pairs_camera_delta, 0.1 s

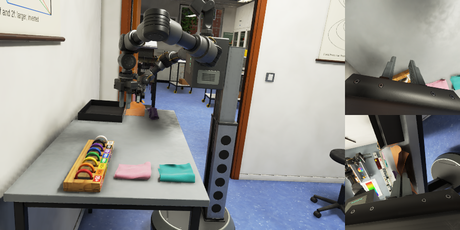R -251 -91 2003, 4 59 -81, -11 81 58, 2. L -227 -46 1313, -9 97 25, 80 22 -56, 33. Base. Camera 464, 9 -97 -25

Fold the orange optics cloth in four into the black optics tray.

R: position x=+1 y=-10 z=-9 rotation rx=+6.3 ry=+0.4 rz=+0.6 grip=-2 | L: position x=+0 y=+0 z=+0 | base forward=+0 left=+0 turn_left=+0.0
